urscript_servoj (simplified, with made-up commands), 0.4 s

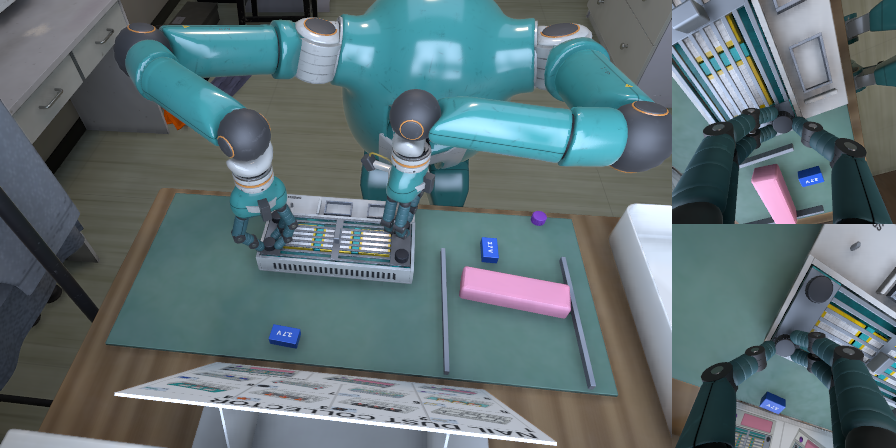R joints 123 90 -81 117 -75 88 114, 467 -275 870, 0 0 -100, -50 86 0, 14, tips 0 -17 145, 12 15 146, -12 14 145. L joints 129 38 -74 107 -77 91 -108, 402 -40 869, -1 1 -100, -90 44 1, 15, tips 0 17 145, 12 -15 146, -12 -15 146. Torso joints 322. Base. Camera 966 -76 1519, -64 -10 -76, -11 99 -3
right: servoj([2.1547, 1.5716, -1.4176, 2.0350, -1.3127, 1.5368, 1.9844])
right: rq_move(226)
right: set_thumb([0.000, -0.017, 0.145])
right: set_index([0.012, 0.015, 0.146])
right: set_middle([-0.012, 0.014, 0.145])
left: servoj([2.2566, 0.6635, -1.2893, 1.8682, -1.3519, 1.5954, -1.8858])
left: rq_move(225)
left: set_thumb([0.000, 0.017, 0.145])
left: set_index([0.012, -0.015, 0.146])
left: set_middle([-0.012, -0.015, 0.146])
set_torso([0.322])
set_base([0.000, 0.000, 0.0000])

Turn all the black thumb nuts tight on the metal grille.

right: servoj([2.2034, 1.5750, -1.4774, 2.0371, -1.3015, 1.5194, 2.8426])
right: rq_move(254)
right: set_thumb([0.000, -0.011, 0.143])
right: set_index([0.012, 0.011, 0.145])
right: set_middle([-0.012, 0.013, 0.145])
left: servoj([2.2116, 0.6505, -1.2363, 1.8689, -1.3829, 1.6436, -2.7150])
left: rq_move(255)
left: set_thumb([0.000, 0.013, 0.144])
left: set_index([0.012, -0.014, 0.146])
left: set_middle([-0.012, -0.014, 0.146])
set_base([0.000, 0.000, 0.0001])
